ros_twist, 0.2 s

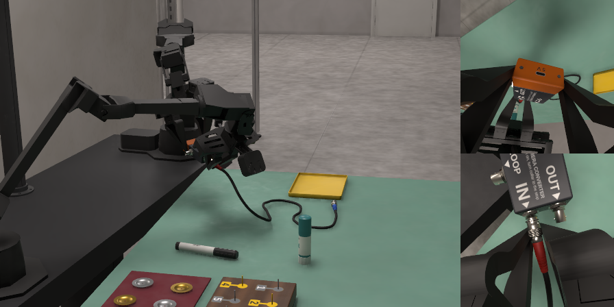R 367 -60 122, -51 35 -78, 54 84 3, 10. L 306 -7 156, 31 -14 -94, 54 84 5, 50. Camera 969 -1599 628, -33 90 -28, 94 34 -2

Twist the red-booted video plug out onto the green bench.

right_twist: {linear: {x: 0.000, y: -0.003, z: -0.003}, angular: {x: 0.02, y: -0.02, z: -0.01}}
right_gripper: {position: 0.005}
left_twist: {linear: {x: -0.001, y: -0.003, z: -0.003}, angular: {x: 0.00, y: 0.00, z: 0.00}}
left_gripper: {position: 0.045}
